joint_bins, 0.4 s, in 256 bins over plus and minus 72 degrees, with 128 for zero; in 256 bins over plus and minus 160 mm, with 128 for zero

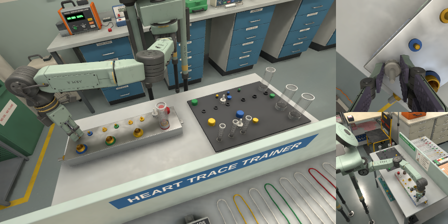R joints 16 99 84 74 82 98 133, 581 -491 75, 0 0 -100, 71 71 0, 24. Torso joints 604. Base. Camera 1040 -175 521, -69 11 -71, 26 96 -11

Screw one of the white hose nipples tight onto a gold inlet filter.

128 128 128 128 128 128 140 31 128 128 128 128
